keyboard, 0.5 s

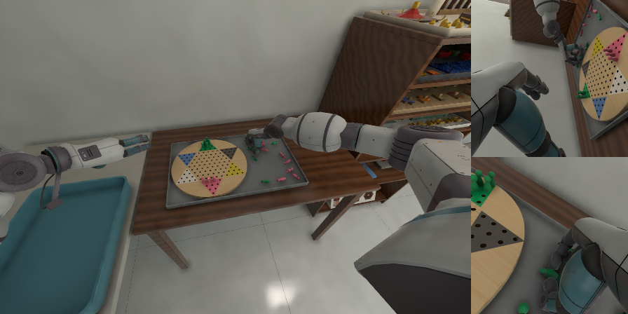R 88 679 703, -17 98 -9, -41 1 91, 6, tips 24 39 133, 27 76 135, 8 56 79. L -373 418 422, -10 66 75, -92 22 -32, 119, tips 21 14 152, 30 -130 154, 6 -130 154. Base. Camera 684, 0 72 69, 100 0 0

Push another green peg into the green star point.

R> d6 f1 w3 k8 q3 j16 z2 thumb 0 1 0 index 0 1 0 middle 0 -1 12
